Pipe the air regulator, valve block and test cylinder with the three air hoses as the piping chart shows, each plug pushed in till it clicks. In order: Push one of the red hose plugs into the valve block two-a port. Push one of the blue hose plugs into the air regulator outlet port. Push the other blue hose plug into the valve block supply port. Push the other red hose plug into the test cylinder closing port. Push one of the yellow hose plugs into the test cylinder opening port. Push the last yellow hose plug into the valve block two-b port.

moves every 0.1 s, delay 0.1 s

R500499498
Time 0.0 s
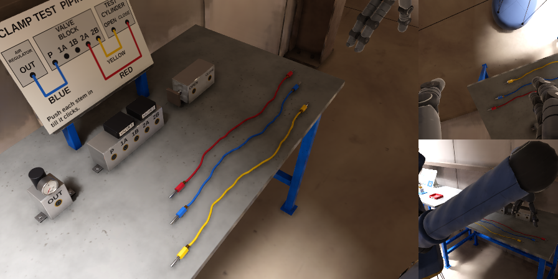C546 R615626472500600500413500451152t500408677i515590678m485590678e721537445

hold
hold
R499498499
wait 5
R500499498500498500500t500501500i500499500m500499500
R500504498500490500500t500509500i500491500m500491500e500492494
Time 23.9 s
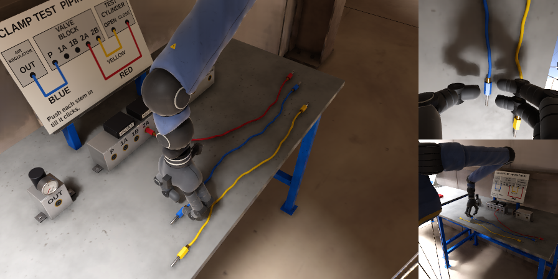C546 R481693378500600499580500440024t500476658i515523660m485523660e537548449

R501514498
R501507498
hold
Ri500500501
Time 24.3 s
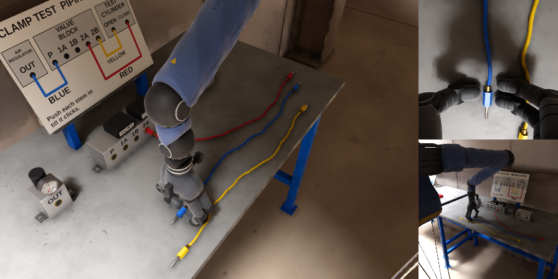C546 R481700378500600499580500440024t500476658i515523659m485522660e537552448

Rt500500501
Rt500503501i500497501m500496501
R501498499t500504501i500496501
R501496499i500496500m500495500
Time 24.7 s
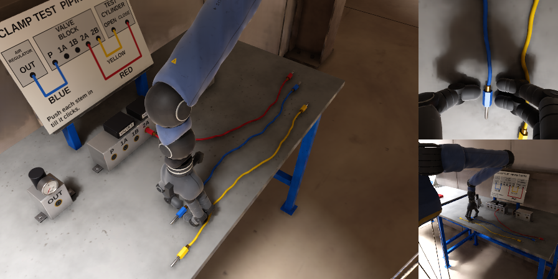C546 R481700378500600499580500440021t500477658i515521660m485521660e537552448

R501496499t500504500i500495500m500495500
Ri500495500m500495500
Rt500504500i500495500m500495500
R500498498t500504500i500495500m500495500
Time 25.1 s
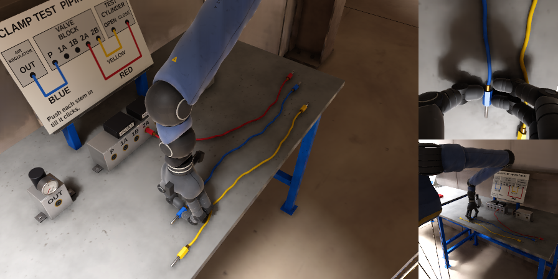C546 R482699378500600499580500440011t500482659i515516660m485515660e537552448

Rt500499500i500495500m500499500
Ri500495500
R500499499i500494499
Ri500494499
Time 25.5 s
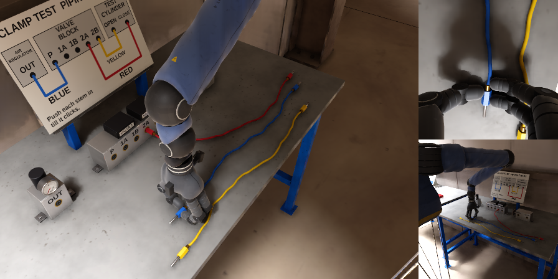C546 R482699378500600499580500440008t500481659i515511661m485514661e537552448

Ri500495500
Ri500495500
Rt500505498i500497498m500497498
hold
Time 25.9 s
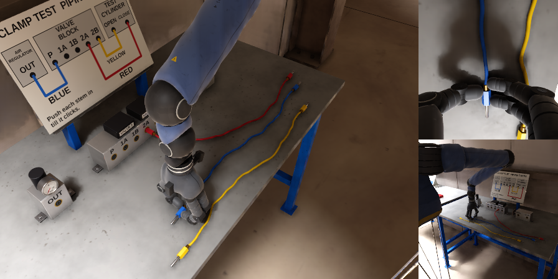C546 R481699378500600499580500440007t500480659i515507661m485514661e537552448

Rm500496499
Rt500505498
R500498499m500497499
R500496499
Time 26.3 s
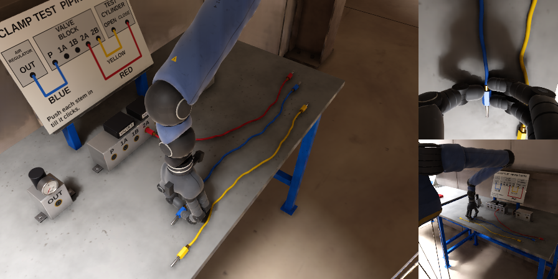C546 R481699378500600499580500440005t500482659i515507660m485513660e537552448

R499488498500501500500
R497476497500502500500
R490470495501507500500t500505498i500495498m500496498
R479472492501517500500
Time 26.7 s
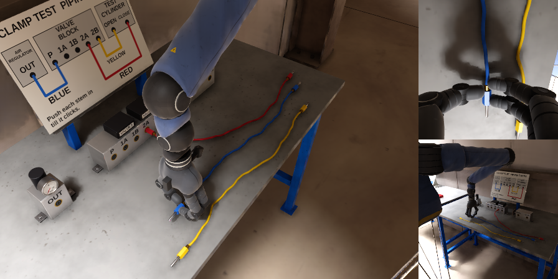C546 R480692378499600499578500438005t500483659i515508661m485513660e538549449

R470478489500524499500e486497486
R467484488500527499500t500506497i500494497m500494498e485501484
R468489487500527500500e487507485
R468493488500528500500t500507496i500493496m500494497e487511484
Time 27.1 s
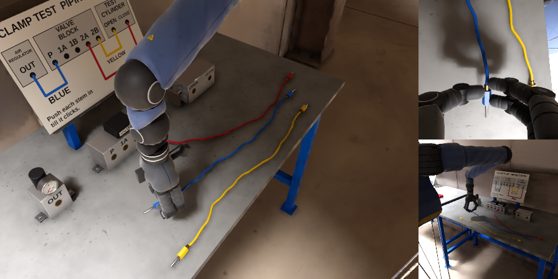C546 R468684374500600499552499415004t500483659i515508661m485512661e533546444

R468496488501528500500e486512482
R468497487501528500500t500509495i500492495m500493496e485514480
R468498487501527500500e485514479
R467498487500527501500e484513478
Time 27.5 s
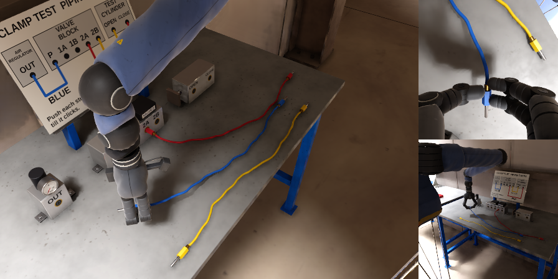C546 R454682369500600499513499401004t500483659i515508661m485512661e527551437

R468501488501527501500
R467500488501528501500t500510494i500490494m500492495
R467501489500528500500
R467503491500527500500t500511494m500491495
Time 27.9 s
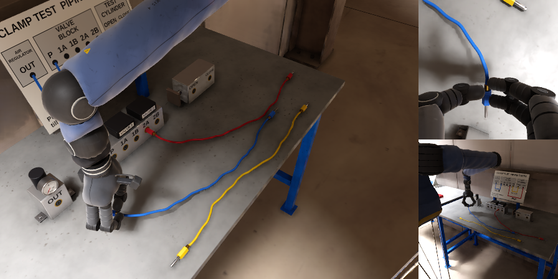C546 R440683364500600500473500404004t500483659i515508661m485512660e520556427

R465506495501524501500
R461510500501520501500t500512494i500489494m500490495
R464513506501513501500
R473512510t500513493i500488493
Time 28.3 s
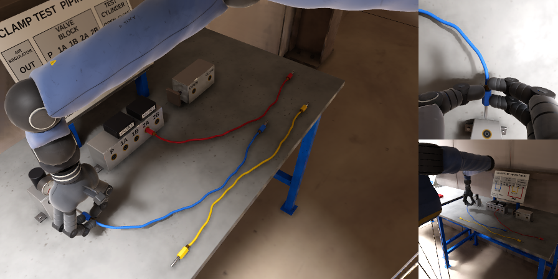C546 R425687364501600499443500418004t500483659i515508661m485512661e514563415

R485508509t500514492i500487492m500489494
R495504504
R500500501500500501500t500515491m500488493e499499497
hold
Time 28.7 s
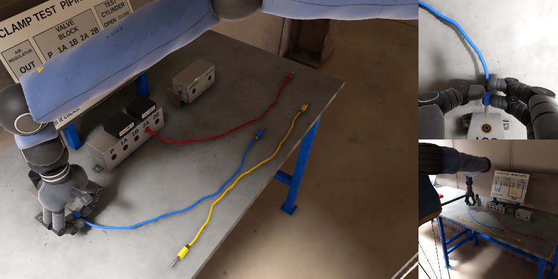C546 R419690366500600500441500419004t500484659i515508662m485512661e511566408

Rt500516491i500486491m500487493
hold
hold
R494499500501500500500t500517489i500484490m500485491
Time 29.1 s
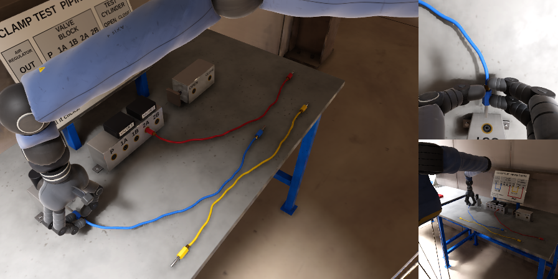C546 R419690367500600499441499419003t500484659i515508662m485512661e512565409

R489499502
R489499503
R492499504t500518488i500483489m500484491
R494499504501500501500
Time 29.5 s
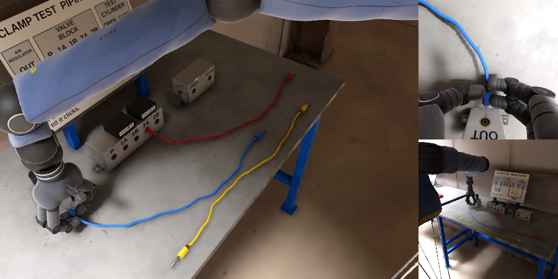C546 R415690368500600500441500419003t500484659i515508662m485512661e510565405

R494499504
R493498504t500519487i500482488m500483490
R493498504
R493498503
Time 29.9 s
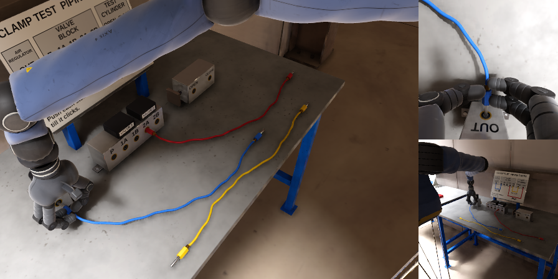C546 R412690370500600500441500419003t500484659i515508662m485512661e509565402

R493498503
R492497505
R491498506
R492498505
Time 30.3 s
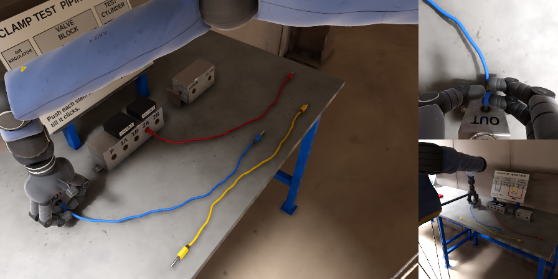C546 R409690372500600500441500419003t500484659i515508662m485511661e508566399

R491497506
R489498508
R490498506
hold
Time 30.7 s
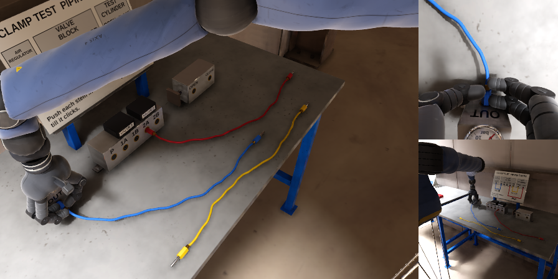C546 R407690374500600500441500419003t500484659i515508662m485511661e507566396

hold
R496498503t500520487i500482489
R497498501t500514491i500490492m500491493
R498498500t500502496i500504496m500502497
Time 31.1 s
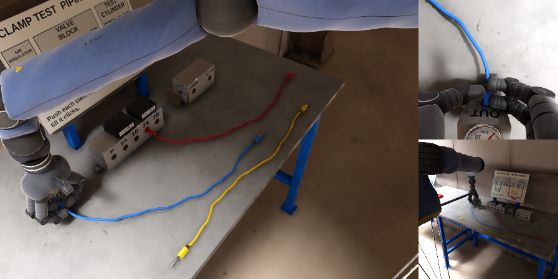C546 R407690374500600500441500419003t500484659i515508662m485511661e506567395

R499498499t500494499i500512498m500511498
R500498499t500492500i500514499m500512499
R502495497t500491501i500512501m500512501
R506483495t500496501i500506501m500509502
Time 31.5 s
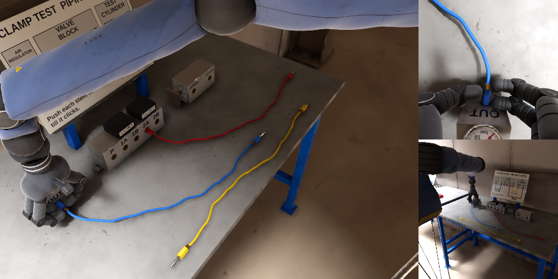C546 R407690374499600501441500419019t500478658i515519659m485520659e507566396

R512471494m500506501
R527469492500501499500t500501500m500500501
R541473492500502499500m500497500e517484541
R551478494499507500500e521482548
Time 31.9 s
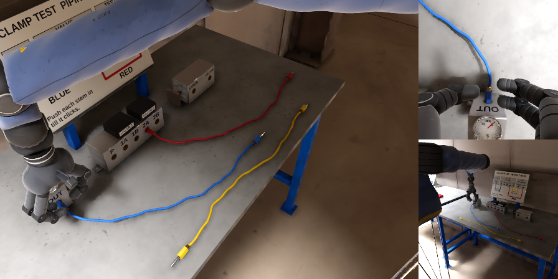C546 R414680371499600501440500420026t500475659i515523660m485526660e509560406

R558484499499513499500e523471546
R562491509499519498500e524475544
R561494519499523498500e532490548
R558497528499525499500e540504552
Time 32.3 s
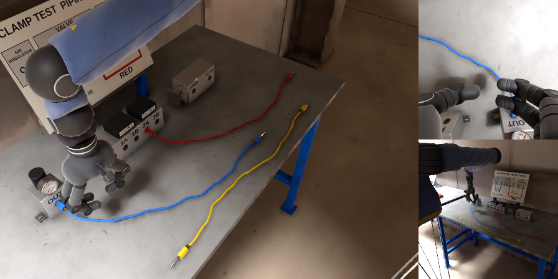C546 R438674373499600501425500434024t500476658i515523660m485523660e520549427

R556498533499525499500e541506549
R555500535499525498500
R553499536499525498500e544504543
R551499537500525499500e541489538
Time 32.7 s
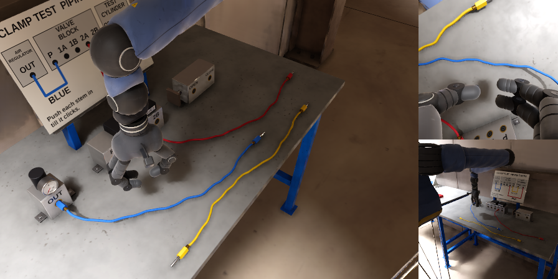C546 R461674387499600500406499465024t500476658i515523660m485523660e537551449

R551500538500525499500e544487537
R550500539500525499500e548498536
R550500540499525499500e554506536
R550501541499524499500e555504533
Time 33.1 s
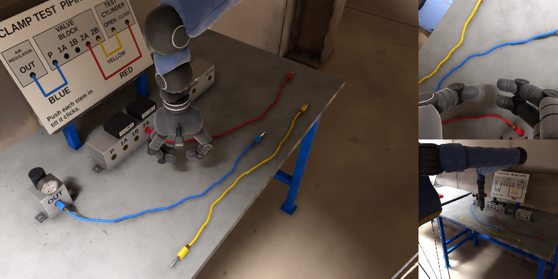C546 R482674404499600501400499501024t500476658i515523660m485523660e557547465

R550502540500524499500
R549502539500525499500
R549503538500525499500e558505524
R549505538500523499500e558503521
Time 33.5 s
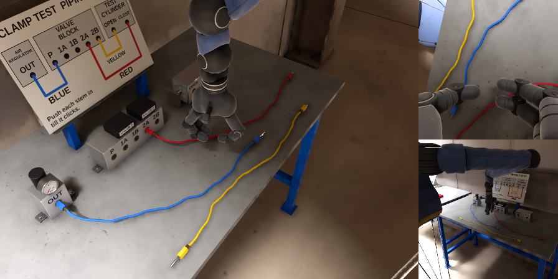C546 R503675421499600500407499537024t500476658i515523660m485523660e581549479

R549507537500522500500e560504518
R547513532500517500500e556507514
R543519527500511499500
R534520519501506499500e538516506
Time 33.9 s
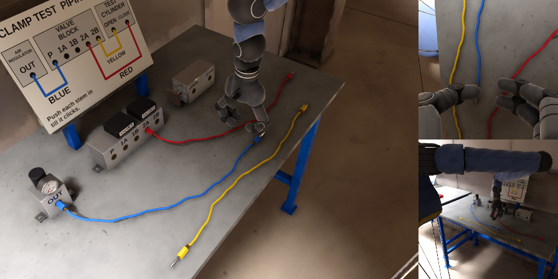C546 R524680437499600500421500562024t500476658i515523660m485523660e606550487

R522515511e527516503
R512508504
R504502501500500500500
hold
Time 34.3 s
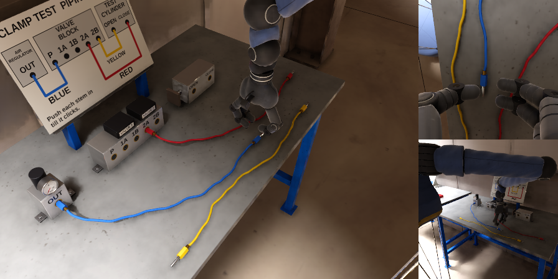C546 R532686442500600500424500564024t500476658i515523660m485523660e618556488

hold
R500505494
R500512489
R500518488500501500500
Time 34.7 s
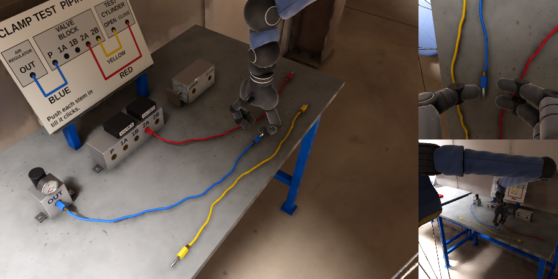C546 R532688440500600500424500565024t500476658i515523660m485523660e618556488

R500521491
R500521495
R500518498
R501513498e497506498
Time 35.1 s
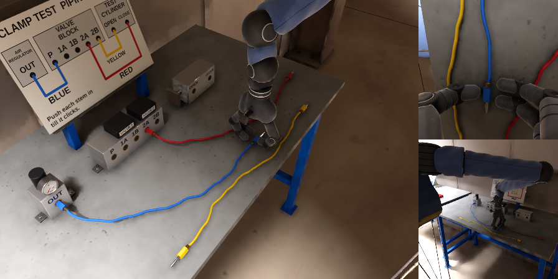C546 R532697438500600500424500565024t500476658i515523660m485523660e615562487

R501508498
R499503499
hold
Ri500500501
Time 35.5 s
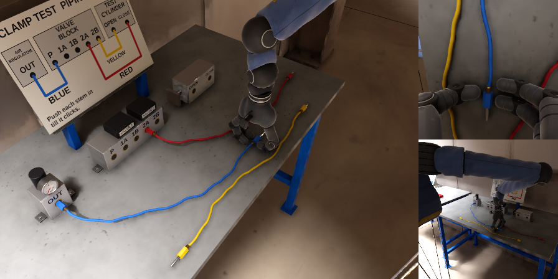C546 R532700438500600500424500565024t500476658i515522659m485522659e614563486

hold
Rt500503501i500497501m500497501
R501498499t500504501i500496501m500496501
R502496500i500496501m500496501
R502496500t500504500i500495500m500495500
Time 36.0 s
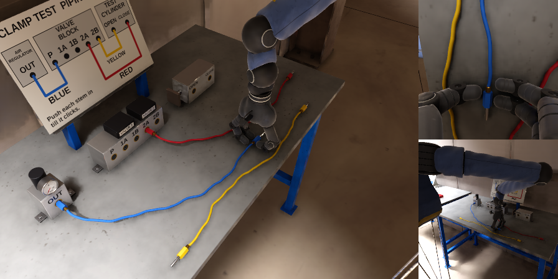C546 R532699438500600500424500565018t500479659i515519660m485520660e614563486

Rt500504500i500495500m500495500
Ri500495500m500495500
Rt500504500i500495500m500495500
Rt500499500i500495500m500500499
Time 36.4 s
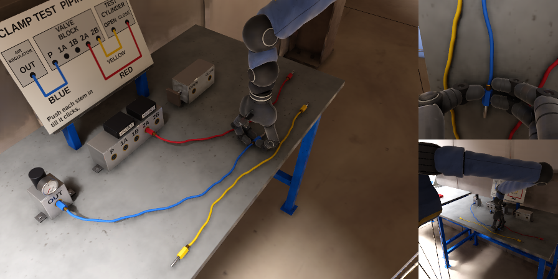C546 R532699438500600500424500565009t500482659i515514660m485515661e614563487

Ri500494499
Ri500494499m500501499
Ri500494499
Ri500494499
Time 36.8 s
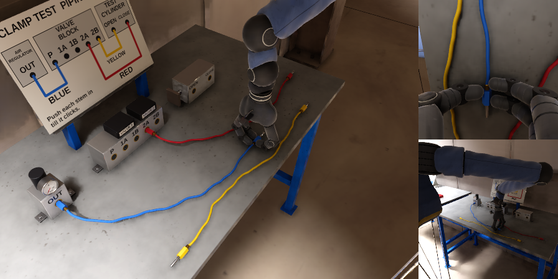C546 R532699438500600500424500565008t500481659i515509661m485515660e614563487

Rt500505498i500497498m500498499
Rm500497499
hold
hold
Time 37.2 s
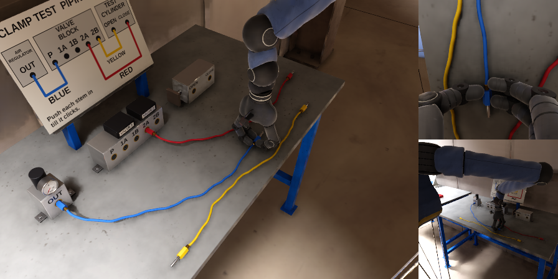C546 R532699438500600500424500565007t500482659i515508661m485515660e614563487

R501496499t500504498
R500492498
R497482497t500504498
R492473494500498500500
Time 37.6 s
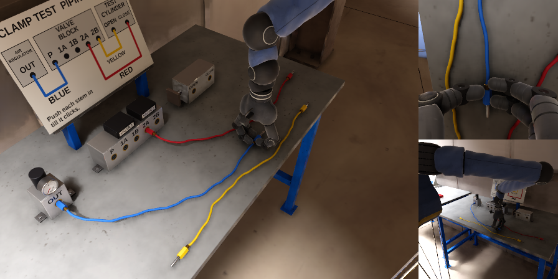C546 R532697438500600500424500565006t500483659i515509660m485514660e615562487

R479471487500491499500
R466475480500482499500t500505498i500496498m500497499e461487494
R458481477501476499500e453490491
R458487477500474500500t500506497i500495497m500496498e455492489
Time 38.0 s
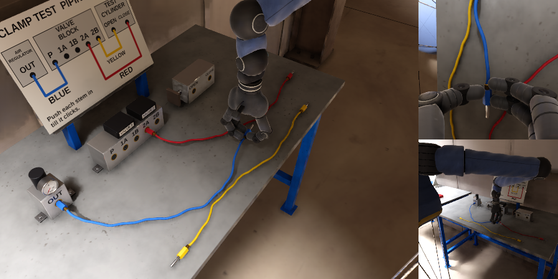C546 R522686432500600500414500551005t500483659i515509661m485514660e606557486

R460491477500473500500
R461493478500472500500t500507497i500493497m500495498
R461495478500472500500
R460497478500473500500t500508496i500492496m500494498e457496482
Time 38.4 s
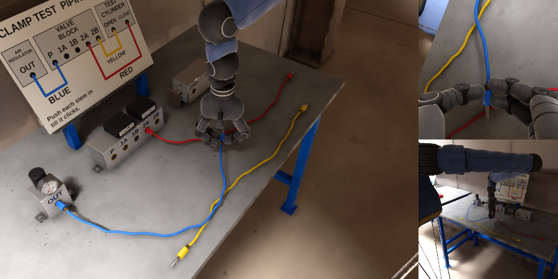C546 R504683423500600500401500513005t500484659i515509661m485514660e587555480

R459498477500473501500e457496480
R459498477500472501500t500509495i500491495m500493497e457496478
R459499477500472501500
R459499478500473501500t500510494i500490494m500492496
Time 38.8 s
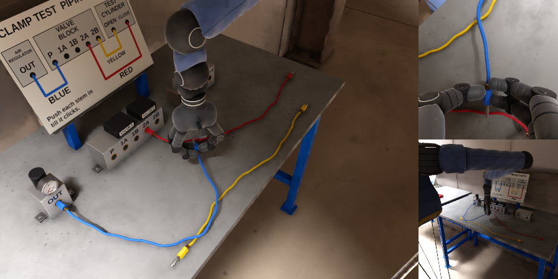C546 R487683414500600500404500472004t500484659i515509661m485513660e568553472

R460500478500473500500
R459500479501473500500t500511494i500489494m500491496e459496471
R458502479501473501500e459495469
R456504481500474501500t500512493m500491495
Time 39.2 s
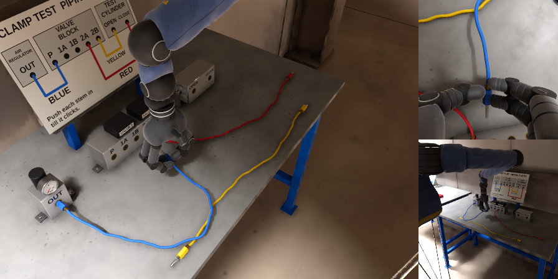C546 R469684405501600500423501437004t500484659i515509661m485513660e551551461

R454507489500480501500t500513493i500488493m500490495
R456511497500488501500
R467512505500495501500t500514492i500487492m500489494
R480510508
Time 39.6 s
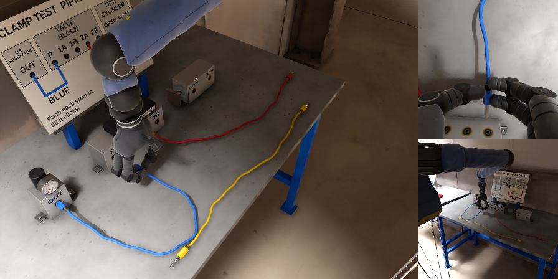C546 R450688402501600500441500419004t500484659i515509662m485513661e537552448

R491505506t500515491i500486492
R498501501
Rt500516490i500485491m500487493
hold
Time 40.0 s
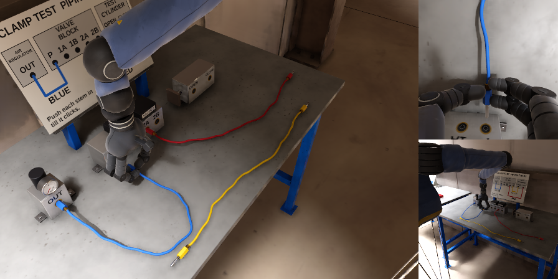C546 R447690404500600500441500419004t500484659i515509662m485513661e534554445

R499498499
R495498503t500517489i500484490m500486492
R491498506501500500500e494499493
R491499506t500518488i500483489e493498492
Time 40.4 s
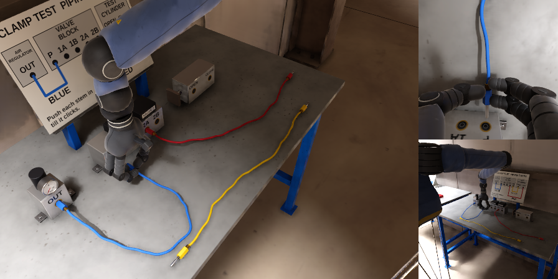C546 R445690405500600500441500419004t500484659i515509662m485513661e534554444

R492498504e494500493
R494499504t500519488m500485491
R493498505
R493498504
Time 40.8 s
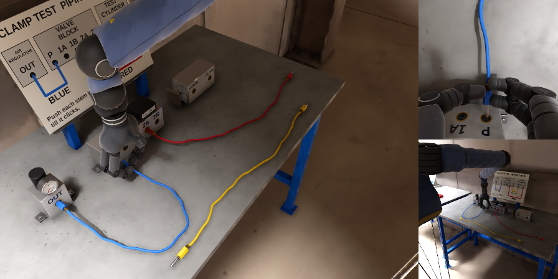C546 R442690408500600501441500419004t500484659i515509662m485513661e532553442

R493498503t500520487i500482489m500484491
R492497503
R493497504
R491497505
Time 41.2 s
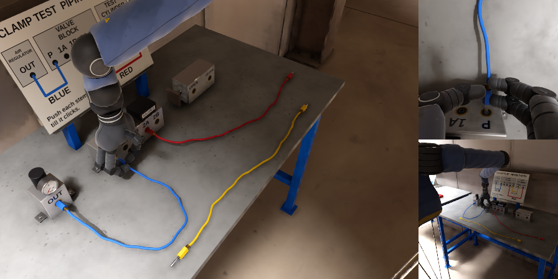C546 R439690410500600500441500419004t500484660i515509662m485513661e530554440

R491498506
R491498505
R489498507
R488498508
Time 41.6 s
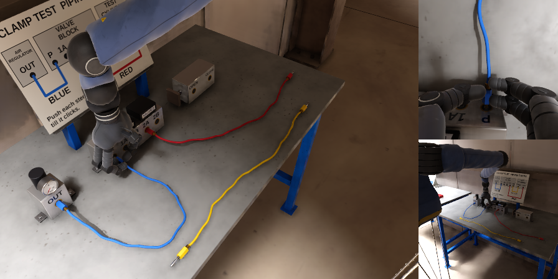C546 R437690411501600500441501419003t500485660i515509662m485512661e529554439

R488498509
R492498506i500480488m500484489
hold
hold
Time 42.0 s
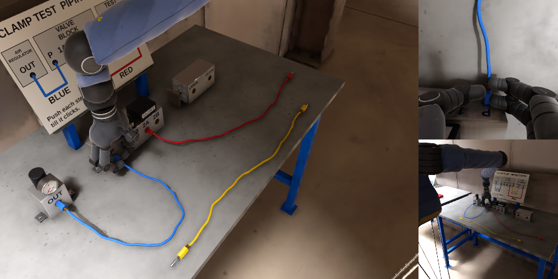C546 R435690412501600500441501419003t500485660i515509662m485512661e528555437

R496498502t500518488i500483490m500486491
R497498500t500508494i500495494m500496495
R498498500t500495500i500508498m500506498
R499498499t500492499i500513498m500510499
